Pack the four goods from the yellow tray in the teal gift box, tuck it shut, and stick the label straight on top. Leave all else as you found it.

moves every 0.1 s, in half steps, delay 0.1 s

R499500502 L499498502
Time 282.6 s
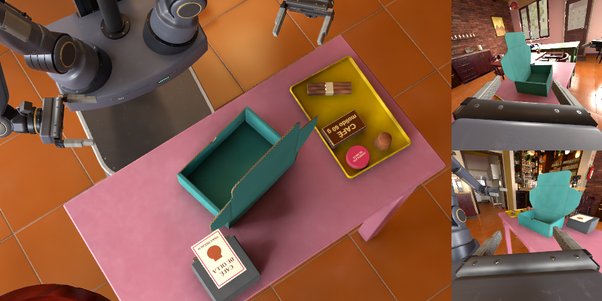C571 R411913415600507501502491400110e349846461 L539901464465507407410525536110e498849529

R499494502 L499494502
R499484502e500486500 L499484502e500486500
R497470501e499470497 L497470501e502470501
R498456499e501458498 L497456501e500456500
R498446499e502454508 L497446501e497454498
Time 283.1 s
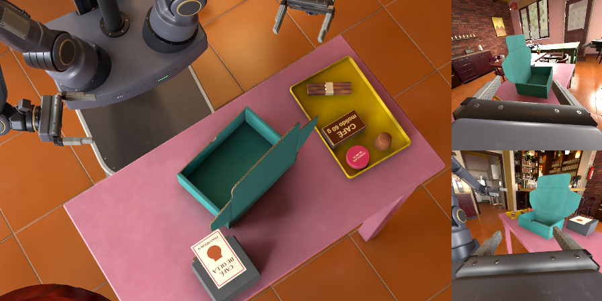C571 R411907415600507501502491400110e349840461 L539895465465507407410525536110e498844529

R499446502e501454510 L499444502e497452498
R499450502e501454505 L499448502e498454499
R499456502e500456500 L500456500e500456500
R498456499e501456498 L500456500e502456501
R499456502e500458500 L499458502e502458501
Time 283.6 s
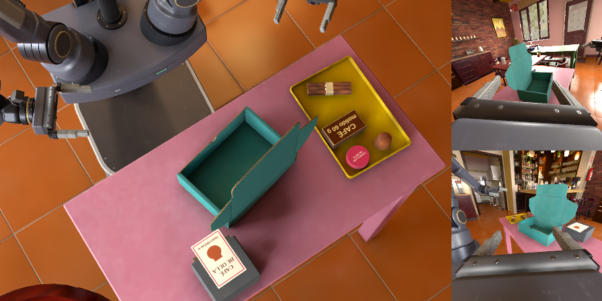C571 R411895415600507501502491400110e349829462 L539882464465507407410525536110e497832529

R497458501e499458497 L499458502e502458501
R499456502e498456499 L497456501e500456500
R499458502e499456497 L497456501e500456500
R499460502e499456495 L497460501e503458499
R499470502e497460485 L499470502e508462502
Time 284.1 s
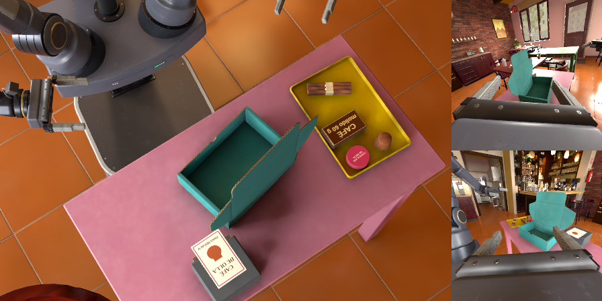C571 R411884415600507501502491400110e349817462 L539871464465507407410525536110e497821529

Re496476486 L499484502
R498496499
hold
hold
hold
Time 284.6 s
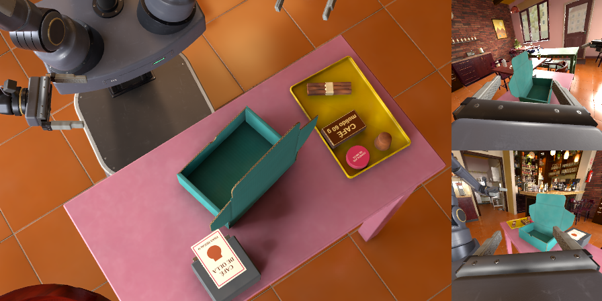C571 R411882415600507501502491400110e349815460 L539870465465507407410525536110e498818530

R499498502
L500500500
L502504497502498501500
L505510491503496502500
L508516486507496504500
L513524482509494505500
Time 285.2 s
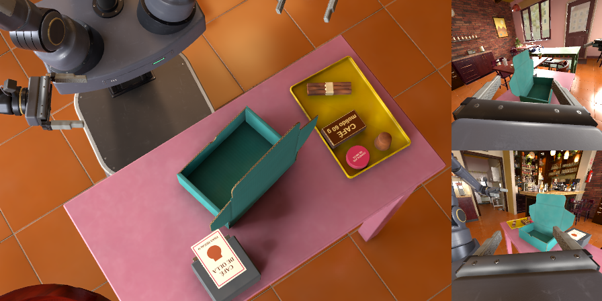C571 R411882415600507501502491400110e349815460 L540872463466509406409523535110e499819530

L519532476510490506500
L522540471511488509500
L522546467513488510500
L526552464517486510500e525516508
L527556462519482511500e524516510
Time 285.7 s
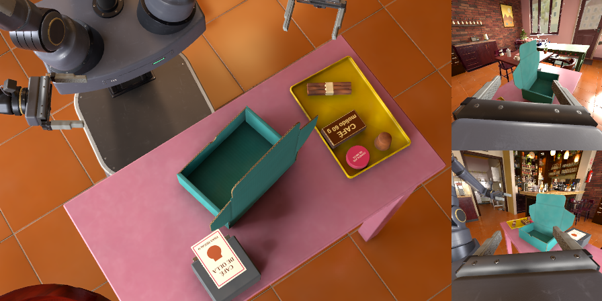C571 R411882415600507501502491400110e349815460 L546883455474517405405512528110e505822530

L529562462521480512500e527518509
L529568459521478512500e532520505
L530570457522476513500e532522505
L529570459521474515500e532524505
L527572458521474515500e535528504
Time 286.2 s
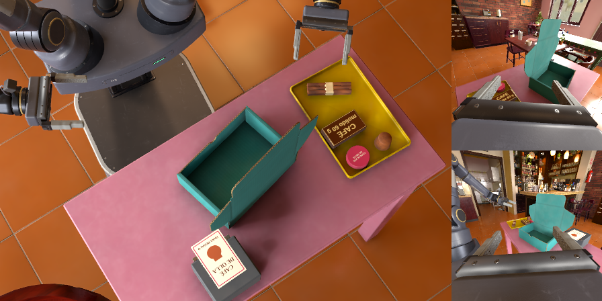C571 R411882415600507501502491400110e349815460 L554900444490533406401497510110e514827532

L525572461522472513500e536530505
L523570465524470514500e536530505
L523568469522468513500e536532505
L523564472522466510500e536536502
L521562475522464510500e536540502
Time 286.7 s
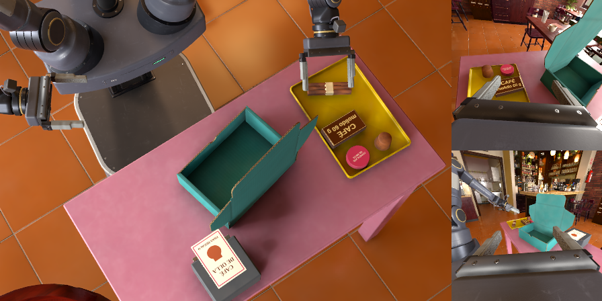C571 R411882415600507501502491400110e349815460 L561919434509550414403486481110e524836533

L520554482521464512500e536540502
L517548487519462511500
L517542491518460508500
L513538498517460507500
L514532504515460506500
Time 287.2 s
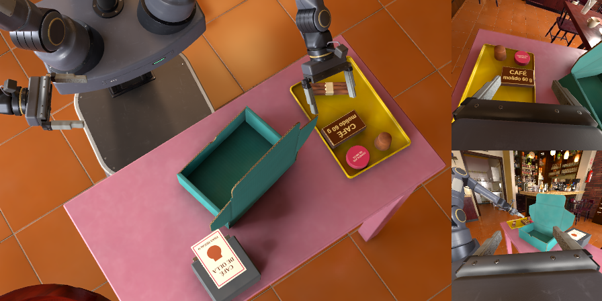C571 R411882415600507501502491400110e349815460 L565931430530565430416483448110e533848534

L513524510513458505500e529546498
L511516513511460504500e525542496
L508512518511460504500e525546496
L507506523510460503500e524546495
L503502527508460502500e521546496
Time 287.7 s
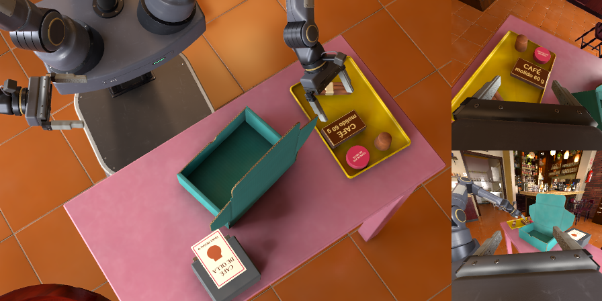C571 R411882415600507501502491400110e349815460 L568936434549573452442486420110e540860533

L503498530508462502500e519544495
L501496533508462502500e518546492
L500494535506464501500e516542493
L498492536505466499500e514538496
L498490536505470499500e511532497
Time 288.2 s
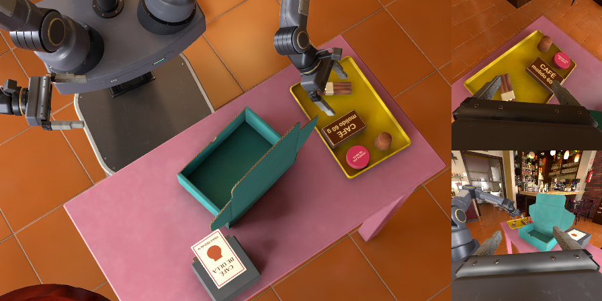C571 R411882415600507501502491400110e349815461 L569935442560576474471490405110e544871532

L497490533504472500500e510532494
L495490532503474499500e509532493
L494490529503478499500e506526494
L495490527503480499500e505522496
L496490523503482499500e505518496
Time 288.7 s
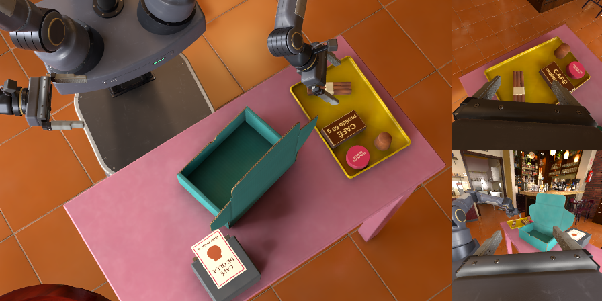C571 R411882415600507501502491400110e349815461 L568933449564576489492493401110e546878532

L496492519503486499500e504516493
L496494514503490499500e503510495
L497496510e501504498
Le500502500
L498498503
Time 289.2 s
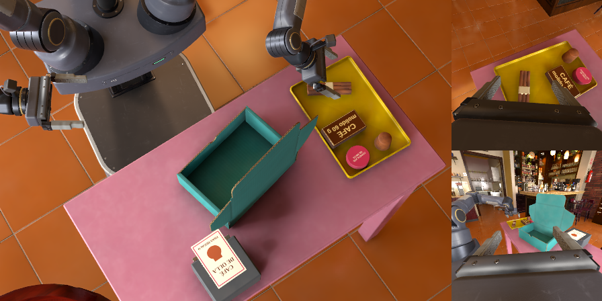C571 R411882415600507501502491400110e349815461 L568932452565576495500494400110e547880531

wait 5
L496496502
hold
hold
hold
L485514503504494500460
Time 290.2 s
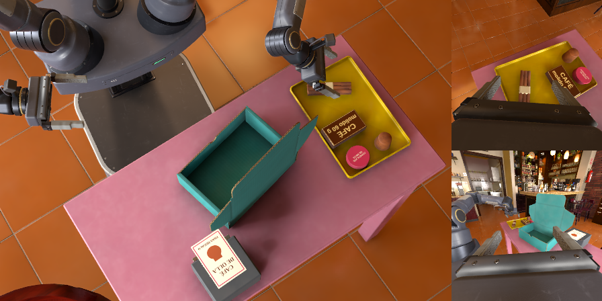C571 R411882415600507501502491400110e349815461 L567932453565576495500494400110e546880531

L472528504512492500460
L476524502509494501460
L489508503504496500500
L498500503500498500460
L499498502500500500462
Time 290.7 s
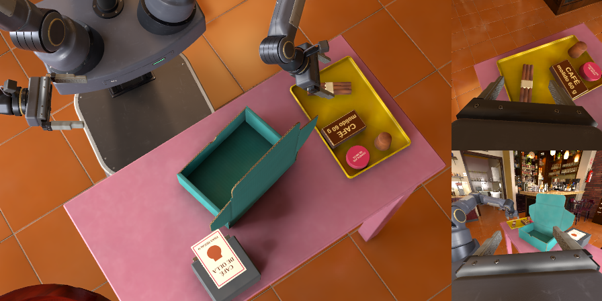C571 R411882415600507501502491400110e349815461 L564936453564576503504500400081e548881526

L499498502
hold
hold
L504518500500500500497
L512538500500502500500
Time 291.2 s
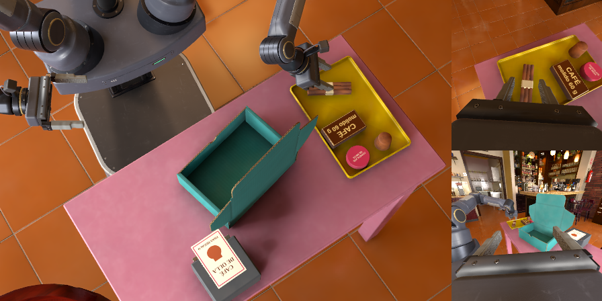C571 R411882415600507501502491400110e349815461 L564936453564576502504500400048e548882526

L517554498500502500497e505538503
L519556499
L513546501500500500497
L508530502
L503512502500502500497
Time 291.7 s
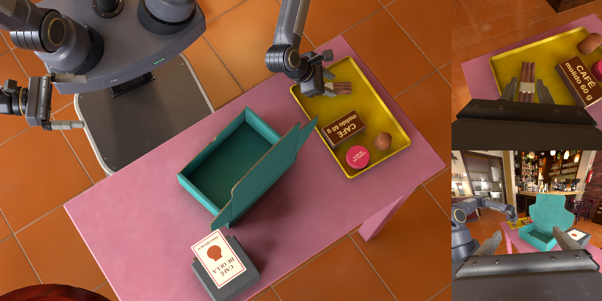C571 R411882415600507501502491400110e349815461 L568949453564577502503500400042e548889526

hold
L499498502498500499497
L497498501
L497498501500500500497
hold
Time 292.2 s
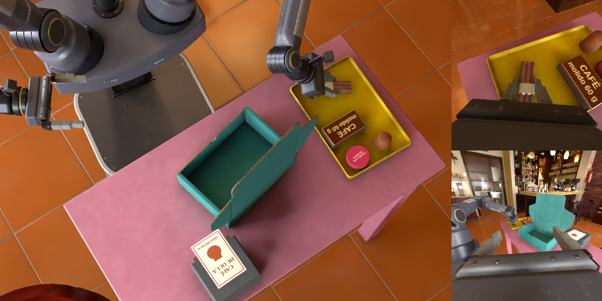C571 R411882415600507501502491400110e349815461 L569950453565576501503500400033e548890526

L497498501500500500497
hold
hold
L499482502500500500496
L496466500500500500508
L481452493500504500500
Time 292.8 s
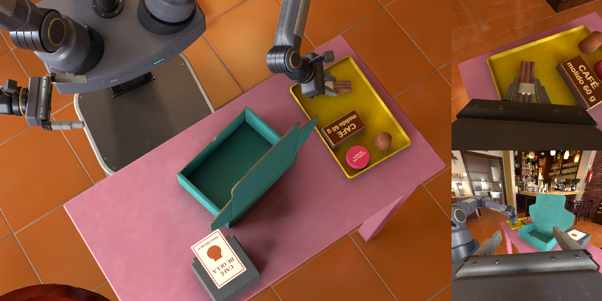C571 R411882415600507501502491400110e349815461 L568947452564577502503500400032e548888526

L460448481500510500500
L437448465500516500500e501480470
L420454458500520500500e502488457
L413460454500522500500
L410460452500522500500e494462439
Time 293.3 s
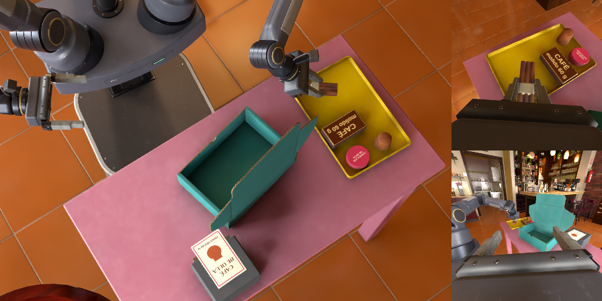C571 R411882415600507501502491400110e349814460 L553935444564577492488500401032e548882518

L413462451500522500500e489448436
L415464448500522500500e482440432
L421468442500524500500e479446430
L425474435500524500500e480468428
L430478426500524500500e483490425
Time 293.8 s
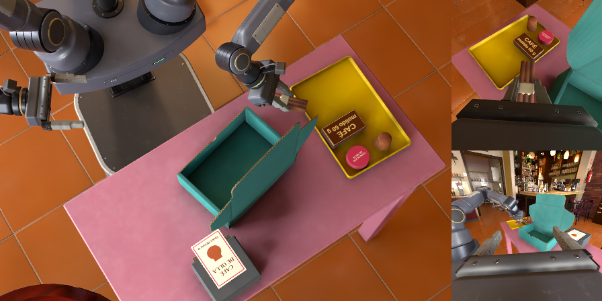C571 R411882415600507501502491400110e349815461 L532927429561576480468500405032e544870500

L435484420500524500500e483502425
L441488414499526502500e480506428
L444494409499528502500e477514429
L445496408498526499500e474516427
L445496405498526499500e473516431
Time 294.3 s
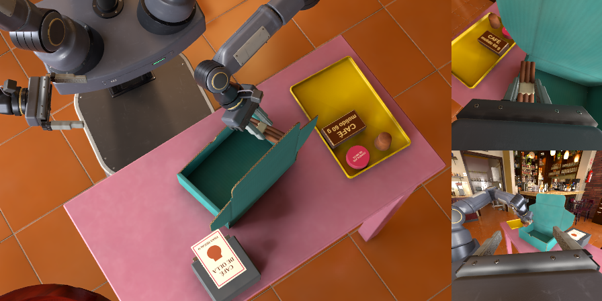C571 R411882415600507501502491400110e349815461 L516925406555577467448500415032e539872481

L446494406498528499500
L449498410500526500500
L457512426500522500500
L470524448499516502500
L486520473
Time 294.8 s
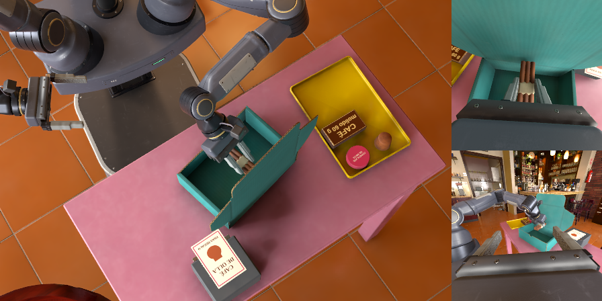C571 R411882415600507501502491400110e349815461 L505927385547577457432501427032e531875467

hold
hold
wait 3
L501500503
hold
hold
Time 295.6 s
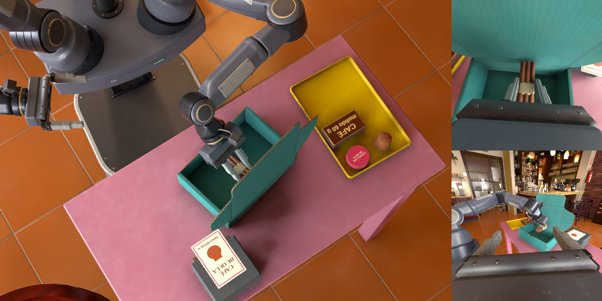C571 R411882415600507501502491400110e349815461 L505928384547577456431500427032e531876466

L501498503
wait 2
L499516502
L498538503
L498564503500502500500e504542493
L498576503e506550494
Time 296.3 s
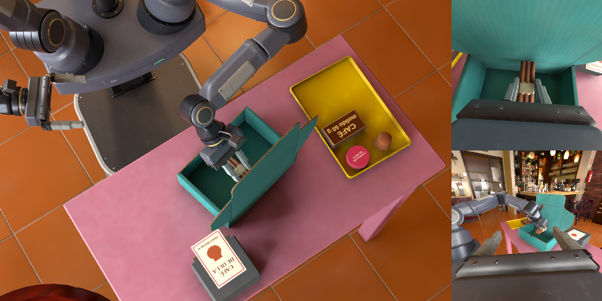C571 R411882415600507501502491400110e349815461 L505935384546577456431500428032e532880465

L500578504498502499500e505546496
L499560502498502499500e502532497
L499540502e499526495
L499522502500500500510
L500510504500500500509
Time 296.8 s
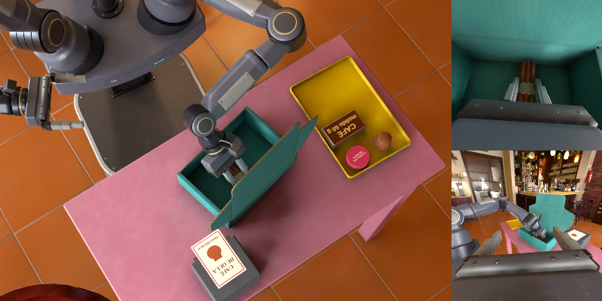C571 R411882415600507501502491400110e349815461 L504949384546576455430500428032e532889464

L501502503
hold
hold
L499498502
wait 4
L499482502
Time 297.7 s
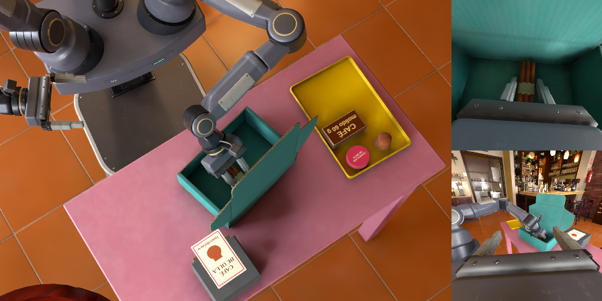C571 R411882415600507501502491400110e349815461 L504950384546576455430500428041e532889464

L499462502
L499432502
L501416503
L508410510500502500500e505454519
L518418520500506500532
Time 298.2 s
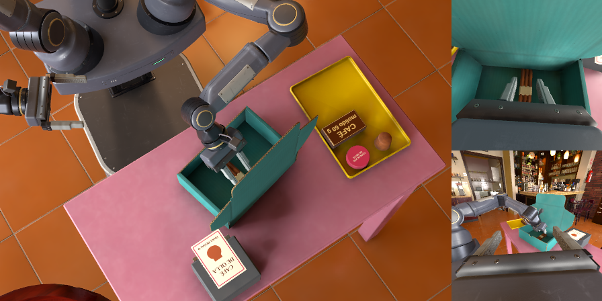C571 R411882415600507501502491400110e349815461 L505934385546576455430500429041e532879467

L541444538500510500500
L559472553498516499500
L574490567498520499500e554490617
L576496572497520498500e550498629
L576498572496520500500e538498633
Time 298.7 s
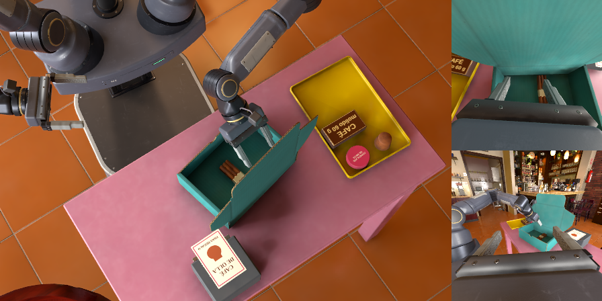C571 R411882415600507501502491400110e349815461 L520926398540575448420500439073e543874491

L578498573498522499500e526494638
L579500572498522499500e514498638
L579500572498522499500e503502636
L578500569497522498500e492504628
L577498562497520498500e487508613
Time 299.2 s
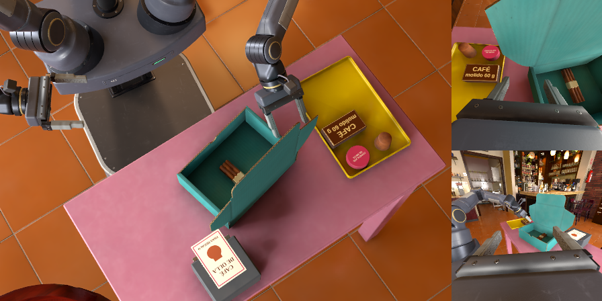C571 R411882415600507501502491400110e349815461 L540926417529574439410500456073e546873526

L575502546498520499500
L574506527498520499500
L577512508498520499500
L576516489498520499500
L577518468497518498500e517560475
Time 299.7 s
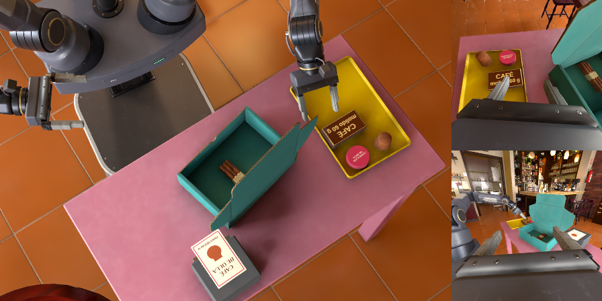C571 R411882415600507501502491400110e349815460 L560928422519573434404499472073e544879539

L576522450497518498500
L576524438498518499500
L571522438499518497500
L557518446498514496500
L541512462499510497500
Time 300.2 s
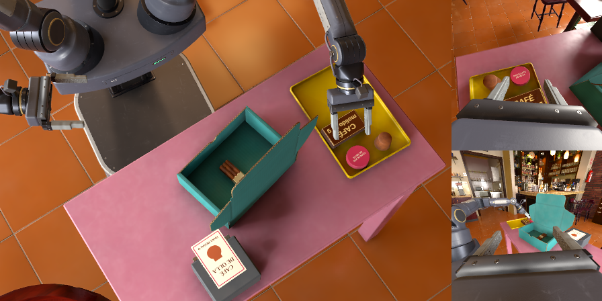C571 R411882415600507501502491400110e349815461 L579934408509571430401500487073e549894523

L521504480
hold
L499498502498500499500
hold
hold
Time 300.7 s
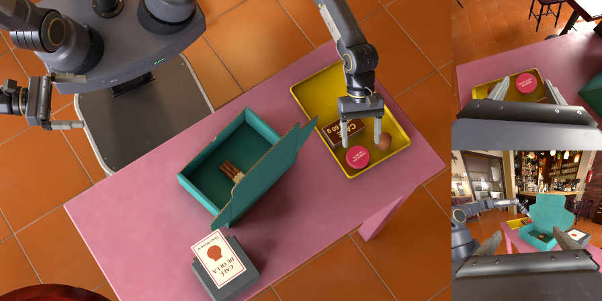C571 R411882415600507501502491400110e349815461 L582935405507571430401500490073e549896519

hold
L497498501
L496498500
hold
L496496500
hold
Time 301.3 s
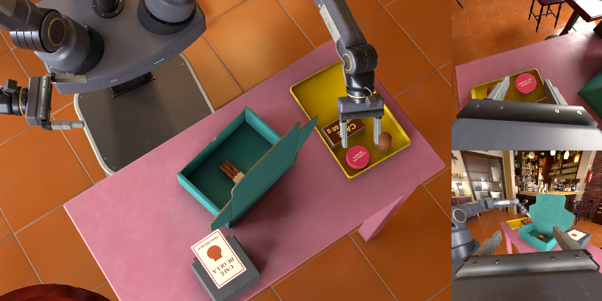C571 R411882415600507501502491400110e349815461 L581935405507571430401500490073e549896519

L497498501
hold
L498504499500498500500
L500516493500496500500
L500530488500494500500
L501542482500492500500
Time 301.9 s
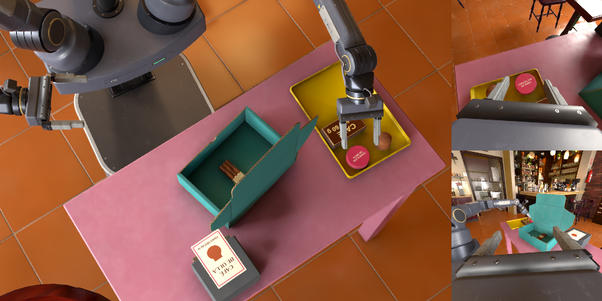C571 R411882415600507501502491400110e349815461 L582938404509571430401500488073e549898518

L502544480500492500497
L500540484500494500500
L499532490501496498496
L500520493
L499512497500500500497
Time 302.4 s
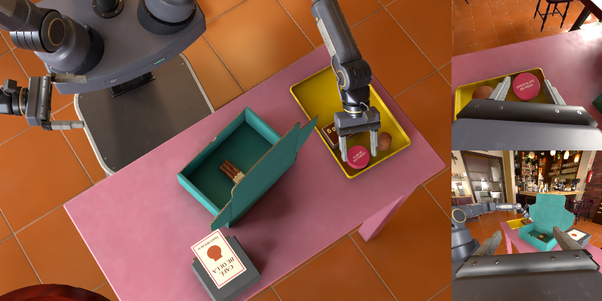C571 R411882415600507501502491400110e349815461 L582948400513571431402500483069e549901514

hold
L499498502500500500497
hold
L499496502500500500497
hold
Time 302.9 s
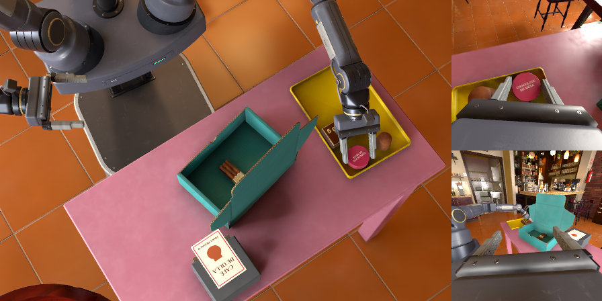C571 R411882415600507501502491400110e349815461 L582949399512571431402500483062e549902514

hold
L497498501
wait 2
L499482502
L495466504e500488507
L481450517498504499500e502482520
L463446536498510499500
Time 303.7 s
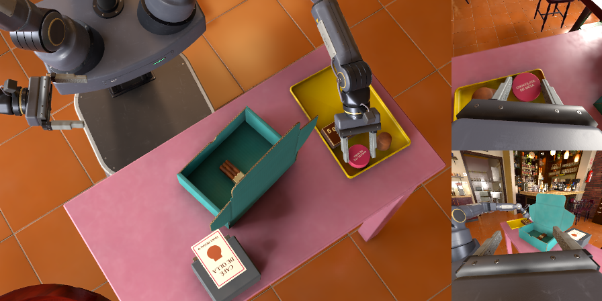C571 R411882415600507501502491400110e349815461 L582945400512571431401500483062e549900516

L444446555500514500500
L430452568500516500500
L423454573500518500500
L422458570500518500500
L421462560500520500500e485486561
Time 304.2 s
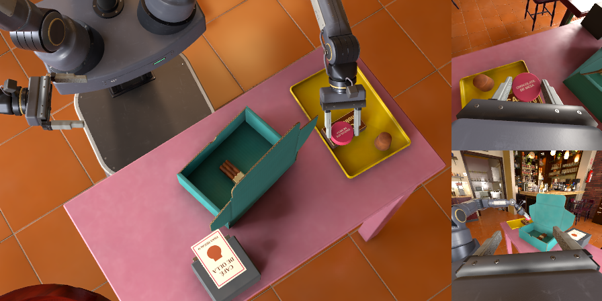C571 R411882415600507501502491400110e349815461 L566933415504571429400501496062e547891535

L418464545500520500500
L416470525502520501500
L415476506501520503500
L414482484499522502500
L411488466500522500500
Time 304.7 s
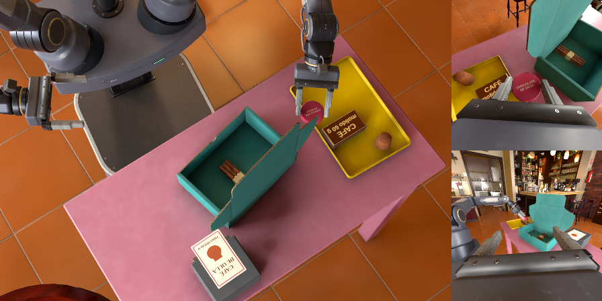C571 R411882415600507501502491400110e349815460 L546925422491571430401500513062e545888540

L409492449500522500500e515498439
L407494436500522500500e517504424
L411496434500522500500
L409496433500522500500
L409496433500522500500
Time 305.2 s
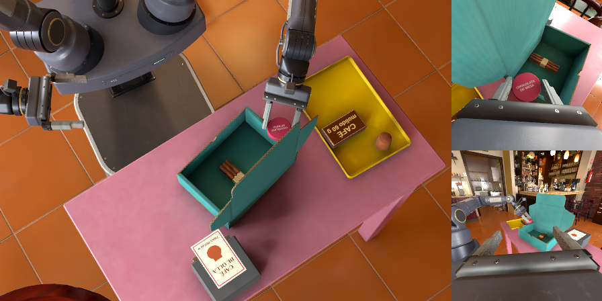C571 R411882415600507501502491400110e349815461 L523924407478571433405500532062e549888520

L411496434500520500500
L408496435500520500500e494508404
L410496436497520501500
L409496433497522501500
L413498435500522500500
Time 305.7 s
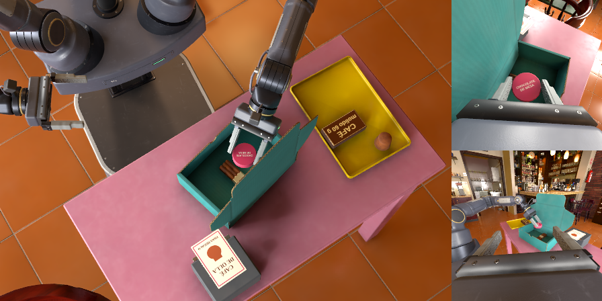C571 R411882415600507501502491400110e349815461 L500924389465571438413500549062e547889496

L428512449500518500500
L447524464500512500500
L473520482
L491506495498502499500
hold
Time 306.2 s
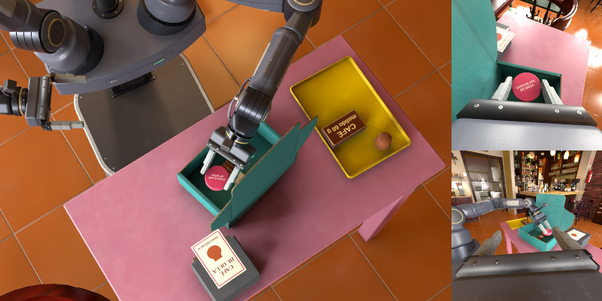C571 R411882415600507501502491400110e349815461 L486927378459571443419500559062e543891483

hold
hold
hold
L501498503
L502498504
hold
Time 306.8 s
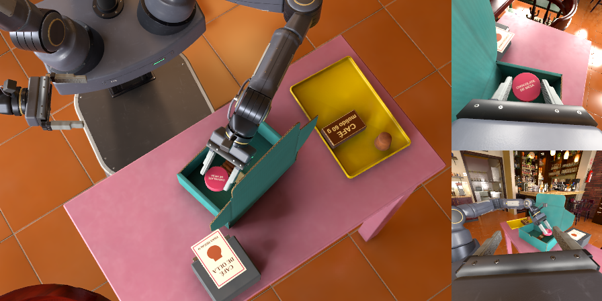C571 R411882415600507501502491400110e349815461 L486927379459571443419501559062e543892483

hold
hold
L499518502
L499540502
L499564502e501544503
L499576502
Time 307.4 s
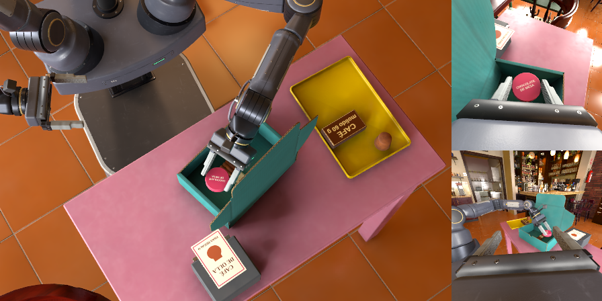C571 R411882415600507501502491400110e349815461 L486933379459571443419501559062e543896483

L499576502
L502562501
L499542502
L499524502500500500508
L499508502
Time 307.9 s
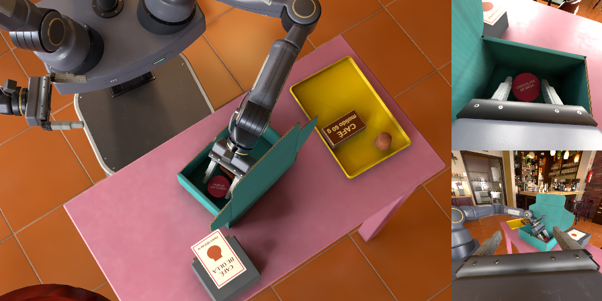C571 R411882415600507501502491400110e349814460 L486949379458571443419501559062e543904484

hold
hold
hold
hold
hold
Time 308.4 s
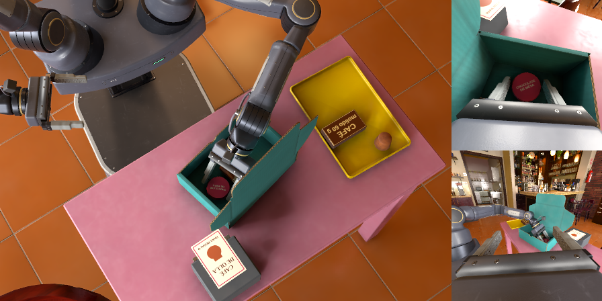C571 R411882415600507501502491400110e349814460 L486949379459571443419500559070e543904484

hold
L499482502
L499460502
L499430502
L500410504e503458499
L508406514500502500500
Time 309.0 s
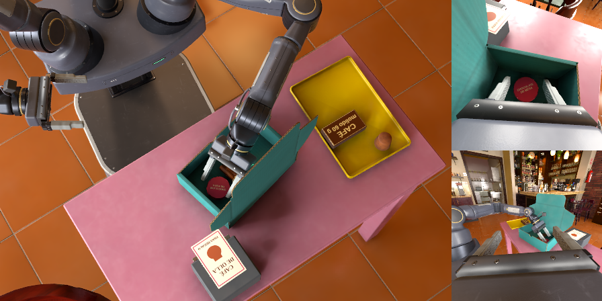C571 R411882415600507501502491400110e349814460 L486937379459571443419501559070e543897484

L521424528501504498508
L543450549504506498500
L559478569505508496500
L571494584505512496500
L574500587505512496500
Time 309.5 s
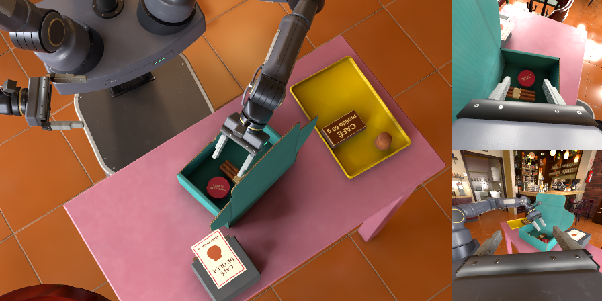C571 R411882415600507501502491400110e349815461 L498926393457574448423501564078e547892497

L575500586506512494500e513512577
L577500587506512494500
L576500588506514494500
L575502586506512494500
L577502582506512494500
